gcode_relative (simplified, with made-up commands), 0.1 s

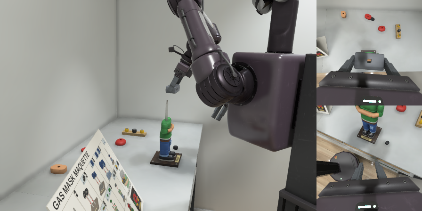R 446 -164 203, 13 48 -87, 97 -26 0, 35. L 505 63 353, 34 29 -90, 65 -76 0, 82. Base. Camera -435 749 536, 82 -53 -22, -54 -84 3

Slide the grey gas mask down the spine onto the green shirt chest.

T2 G91 G1 X-4.5 Y-7.3 Z-5.1 A0.1 B-0.2 C1.6 S71.8
